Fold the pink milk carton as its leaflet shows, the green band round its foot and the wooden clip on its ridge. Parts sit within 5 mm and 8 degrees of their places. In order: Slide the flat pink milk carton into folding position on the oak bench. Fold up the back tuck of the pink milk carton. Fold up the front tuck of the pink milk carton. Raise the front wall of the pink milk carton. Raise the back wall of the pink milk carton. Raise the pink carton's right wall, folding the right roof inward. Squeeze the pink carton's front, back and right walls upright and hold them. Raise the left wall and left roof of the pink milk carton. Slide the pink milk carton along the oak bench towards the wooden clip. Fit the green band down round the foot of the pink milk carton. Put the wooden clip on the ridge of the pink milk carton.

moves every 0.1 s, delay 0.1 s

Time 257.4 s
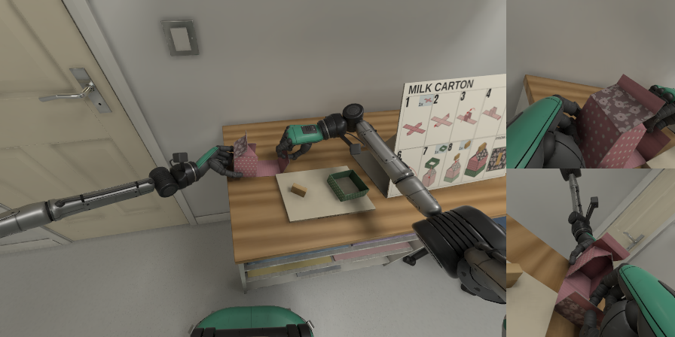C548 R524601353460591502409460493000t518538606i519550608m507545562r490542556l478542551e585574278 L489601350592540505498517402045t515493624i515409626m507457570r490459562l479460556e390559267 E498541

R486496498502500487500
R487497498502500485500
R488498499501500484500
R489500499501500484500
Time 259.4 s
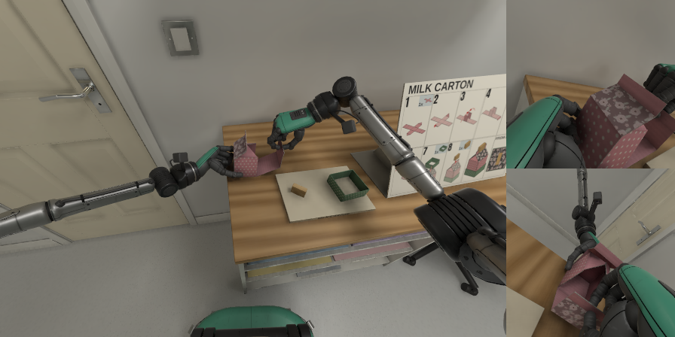C548 R520592353477597504403477493000t518535606i519553608m507545562r490543556l478542551e585569283 L489601350592540505498517402045t515493624i515409626m507457570r490459562l479460556e390559267 E498541

Rt500492501i499512500m500499506r500498504
Rm500498507l501498505
Rt500498500i499506500m500499507r500499507l501499503
Rm500500506l501499506
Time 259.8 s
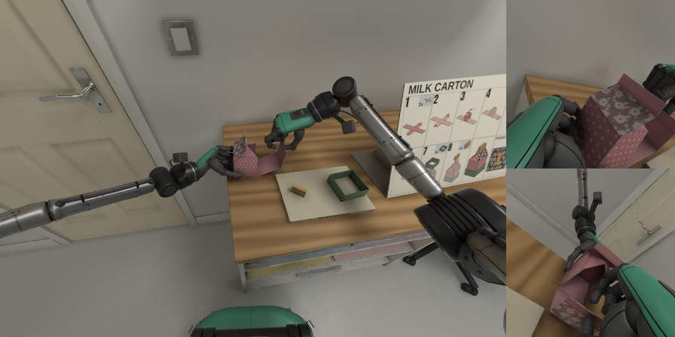C548 R520592353477597504403477493011t518528607i518564608m507543570r490541561l478540555e585569283 L489601350592540505498517402045t515493624i515409626m507457570r490459562l479460556e390559267 E498541

Rt500501500r500500504
Rr500500502l500499504
hold
Rr500500501
R500498499
R501497499
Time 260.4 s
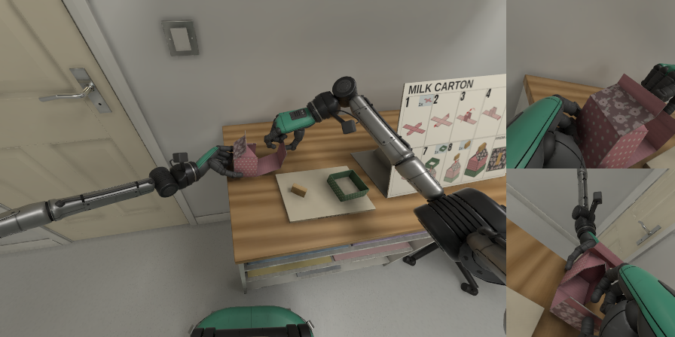C548 R520591353477597504403477493011t518529607i517565608m507543574r490540566l478539560e585569283 L489601350592540505498517402045t515493624i515409626m507457570r490459562l479460556e390559267 E498541

R501496500
R501496500
R501497500
hold
